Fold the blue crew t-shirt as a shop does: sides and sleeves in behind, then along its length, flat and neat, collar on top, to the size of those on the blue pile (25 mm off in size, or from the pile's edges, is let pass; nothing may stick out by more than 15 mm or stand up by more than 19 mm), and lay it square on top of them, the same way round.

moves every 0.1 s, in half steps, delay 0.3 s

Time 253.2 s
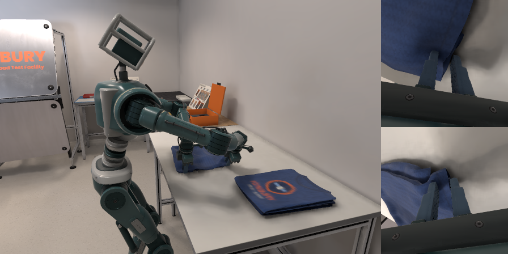C516 R547639550484583554523556421019e522574455 L489641533492595529527530408018e481572589

L500500500500500500497
R500500500500500500497
L500500500500500500497
R500500500500500500497
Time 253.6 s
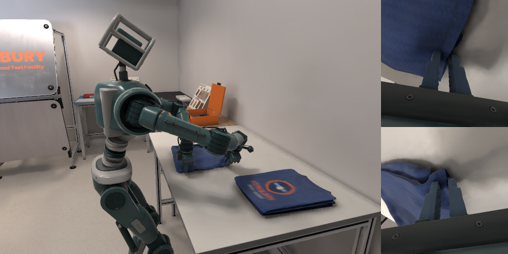C516 R547639550484583554523556421013e522574455 L489641533492595529527530408012e481572589

L500500500500500500497
R500500500500500500497
hold
hold
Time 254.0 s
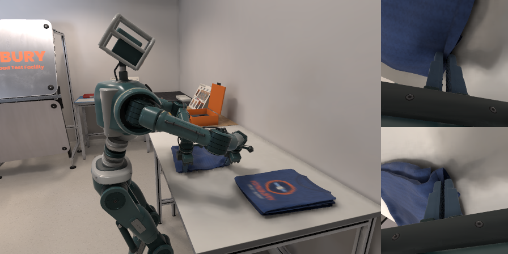C516 R547639550484583554523556421004e522574455 L489641533492595529527530408004e481572589

hold
L500502500500500500507
R498500501500500500507 L498502501
R499500503 L499502503
hold
L499502503
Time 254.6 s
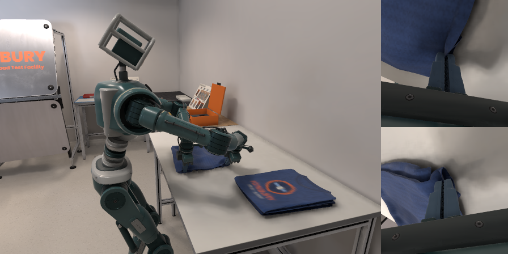C516 R547639550484583554523556421002e522574455 L489641533492595529527530408004e481572589

hold
L499504503
R499502503
L499502503
L498502504
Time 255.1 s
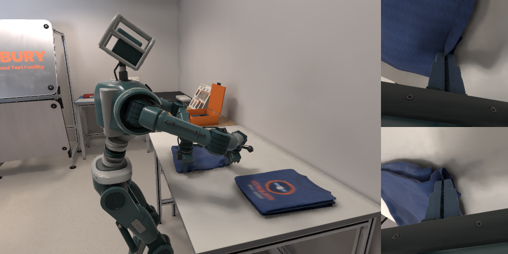C516 R547639550484583554523556421002e522574455 L489641533492596529527530408004e481572590

hold
R498500501 L499504503
R499500503 L499504503
hold
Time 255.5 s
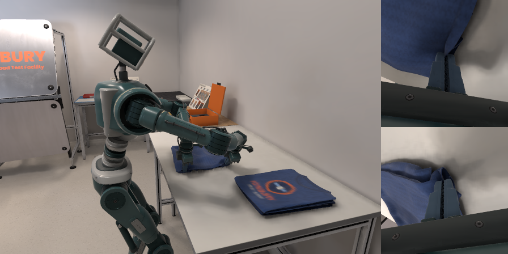C516 R547639551484583554523556421002e522574456 L489641534492596529527530408004e480572590

L498504504
hold
R499498503
L499504503
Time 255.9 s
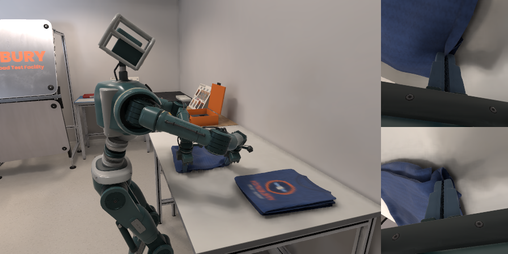C516 R547639551484583554523556421002e523574456 L489642534492596529527530408004e480572590

L499504505
R498502501
hold
L499504503
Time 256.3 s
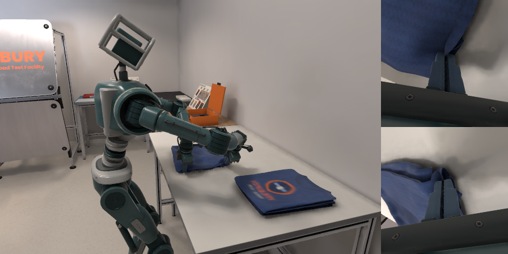C516 R547639551484583554523556421002e523574456 L489642534492596529527530408004e480572591

R501500502
hold
hold
hold
hold
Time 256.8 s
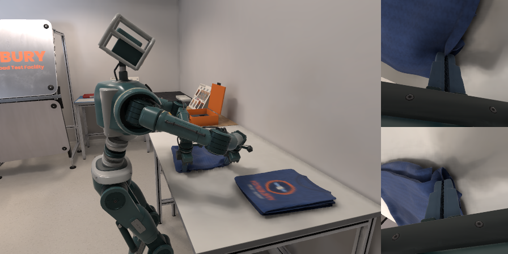C516 R547639551484583554523556421002e523574456 L489642535492596529527530408004e480572591

R500500500500500500490 L498504501500500500490
hold
hold
L501502502
hold
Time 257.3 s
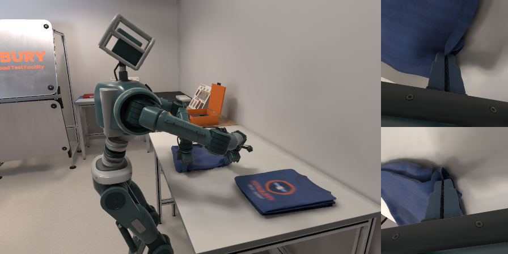C516 R547639551484583554523556421002e523574456 L488642535492596529527530408003e480572591

L499502503
R500498500 L499498503
R499494503 L499494503
R499490503497500499500 L499488503
R498486504495500499500 L499482505
R499480505495500499500 L499476505
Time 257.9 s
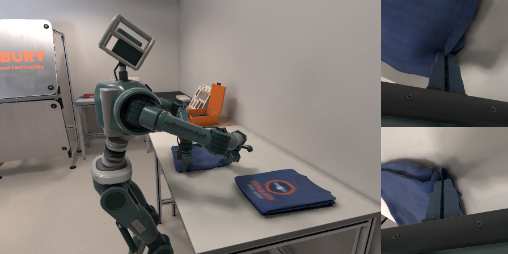C516 R547639551484583554523556421002e523574456 L488641535492596528527530408003e480572591

R498476508495500499500 L499472505
R498474508495500499500 L498468508
R498470508495500499500 L496464509
R497468511492500498500 L497460511
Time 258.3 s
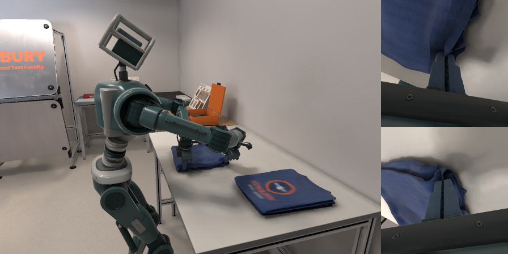C516 R546636552485584552524554419002e523572457 L488638536492596528527530408003e480570593

R497470511492500498500 L498462508e503472512
R499482505 L499476505e503478505
R498494501 Le502486503
L500500500
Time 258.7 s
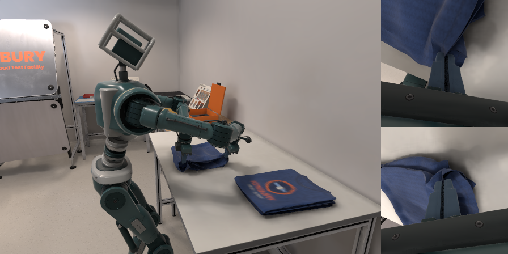C516 R546628555486587547524549416002e525567460 L487629538492596528527529408003e481565596

hold
L500500500
hold
hold
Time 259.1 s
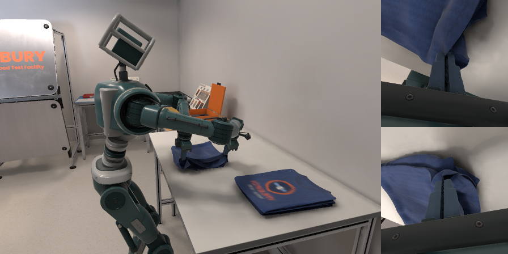C516 R546627555487588546525548416002e525566460 L487627538492595529527530408003e481563596

hold
R504500491503500501500 L504502491497498502500
R507502480505500501500 L507502480
R507504475508500502500 L507502475498500504500
R508504477508500502500 L508504477496500505500
R509506479505500501500 L509506479495500503500
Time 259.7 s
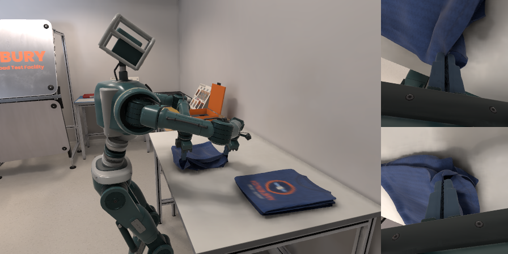C516 R546627554486587547524549416002e525566460 L488627537491596527527529408003e481563596

R507508480505500501500 L508508477497500502500
R508508477505500501500 L506508478497500502500
R508508477 L507510480495498503500
R507510480503500501500 L507510480
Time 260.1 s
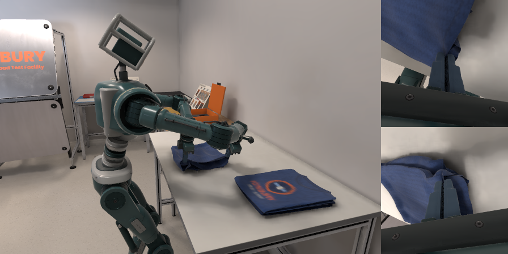C516 R548628548485584552523554419002e524569453 L490628532488596524527527407003e482565591

R507512480 L507510480498500504500
R507512480 L509512479498500504500
R507514480 L507514480495500503500
R507518480 L507518480497500502500
